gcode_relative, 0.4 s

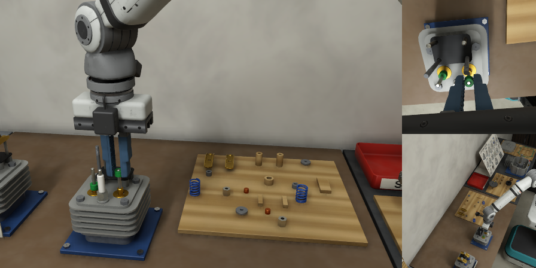R 418 491 140, 0 1 -100, 0 -100 -1, 13. Base. Camera -137 285 450, 91 12 -40, 13 -99 0

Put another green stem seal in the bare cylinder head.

G91 G1 X-0.1 Y0.4 Z-23.5 A-0.3 B-0.1 C0.0 S12.3
